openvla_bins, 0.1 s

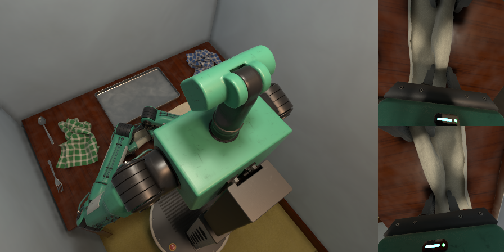R -209 53 1308, -9 49 87, -56 -74 36, 31. L -309 123 1257, -8 48 88, 56 75 -35, 30. Base. Camera 1996, 9 -49 -87

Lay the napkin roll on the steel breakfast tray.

128 128 128 128 128 128 66 128 128 128 128 128 128 61 128 128 128
